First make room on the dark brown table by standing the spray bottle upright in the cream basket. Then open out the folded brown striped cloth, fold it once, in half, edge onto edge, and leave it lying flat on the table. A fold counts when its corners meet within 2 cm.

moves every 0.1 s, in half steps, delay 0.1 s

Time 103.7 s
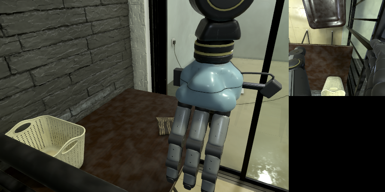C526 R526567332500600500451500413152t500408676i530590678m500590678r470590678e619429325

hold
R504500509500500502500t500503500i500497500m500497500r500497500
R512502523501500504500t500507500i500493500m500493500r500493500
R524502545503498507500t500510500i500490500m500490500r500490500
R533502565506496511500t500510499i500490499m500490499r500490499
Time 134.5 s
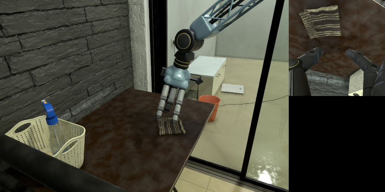C526 R520604445474596505485502401055t500454676i530624657m500532678r470625657e616472386

R580540553497496481500t500502499m500496499e506530523
R573536548497496483500t500509498i500498502m500484496r500497503
R560528539497496485500t500503500i500500499m500501500r500500499
R548522529498496489500t500504500m500505501r500500499
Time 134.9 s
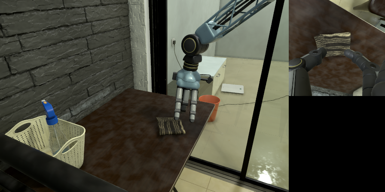C526 R537612456487599502489501401039t500463675i530624658m500526677r470624657e619478392

R531514520499498492500i500502498r500502498
R518510511i500505496
hold
Ri500503497
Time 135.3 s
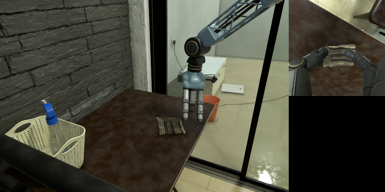C526 R545616461493600501491500400040t500466675i530622660m500530678r470625656e620482395

hold
hold
R492508509498496500500t500503500m500497500
R482518519496494499500t500506500m500493500
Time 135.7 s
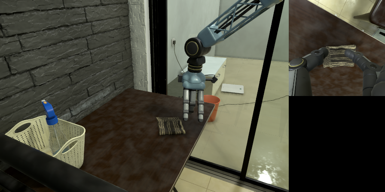C526 R545616461493600501491500400040t500467675i530625657m500530678r470625656e620482395

R468534531494490497500t500509500m500490500
R459542535494486497500t500511500m500489500
R459544535496486499500t500511500m500489500
R465538534498488500500t500510500m500495500
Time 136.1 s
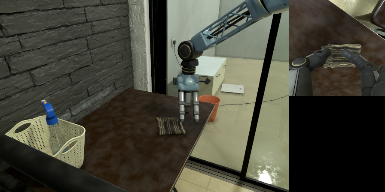C526 R539622466495600497498497400023t500475675i530625657m500521678r470625656e616498398

R473528526498492500500t500504500m500496500
R479520515498494502500t500499500m500499500
R491510506t500503499i500498502m500491497r500497502
Rt500501500i500500501m500499500r500500501
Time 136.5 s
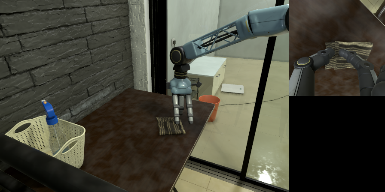C526 R533628472495600494505494400009t500482676i530625657m500515678r470625656e613518400

Rt500502500m500497499
Rt500506498i500497503m500491497r500497503
R500502500t500501501i500500499m500502501r500501500
R500510500t500500501m500505502
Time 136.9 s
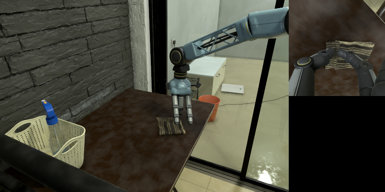C526 R533629472495600494505494400001t500484675i530623658m500509676r470624658e613518400

R498522500i500503498
R498528500
R500528500
R500524500
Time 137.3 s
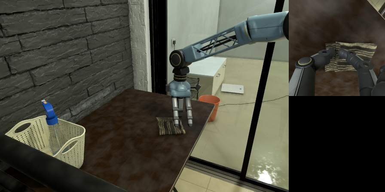C526 R533632472495600494505494400005t500484676i530625657m500513678r470625657e613522400

R500520500
hold
R500504500
hold
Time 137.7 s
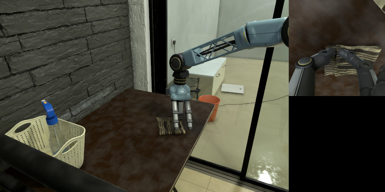C526 R533636472495600494505494400005t500485676i530625657m500513678r470625657e613525400

hold
Rm500507499
Rm500508500
Rm500515504
Rm500515503
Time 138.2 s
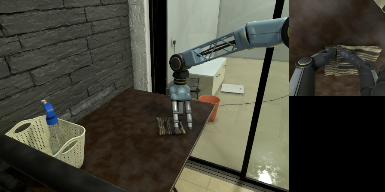C526 R533636472495600494505494400009t500485676i530625657m500517677r470625657e613525400

Rm500515503
Rm500515503
Rm500515502
Rm500515502
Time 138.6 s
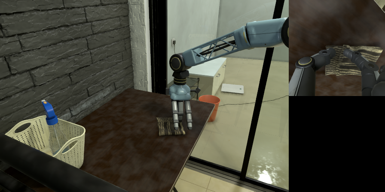C526 R533636472495600494505494400019t500485676i530625657m500528680r470625657e613526400

Rm500514502
Rm500515501
Rm500514501
Rm500514500
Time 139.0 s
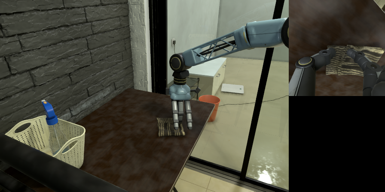C526 R533636472494600494505494400029t500485676i530625657m500538681r470625657e613526400

Rm500514500
Rm500513500
Rm500513499
Rm500512498
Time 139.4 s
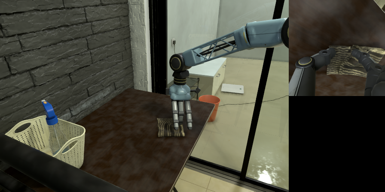C526 R533636472494600494505494400043t500485676i530625657m500551680r470625657e613526400

Rm500511498
Rm500508498
Rm500505499
hold
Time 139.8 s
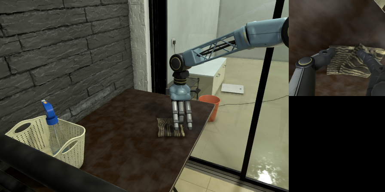C526 R533636472495600494505494400055t500486675i530625657m500564678r470625657e613525400

hold
hold
R500490498m500497500
R501474496m500493500
R502460490500504498500m500490500
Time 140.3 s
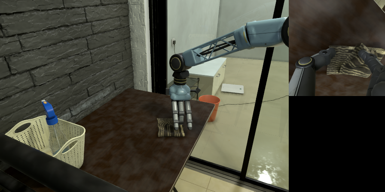C526 R533635472495600494505494400057t500485676i530625657m500566678r470625657e613525400

R505460483500510498500m500489500
R506472467498518500500m500489500
R508486455498524500500m500489500
R508494453498524498500m500489500
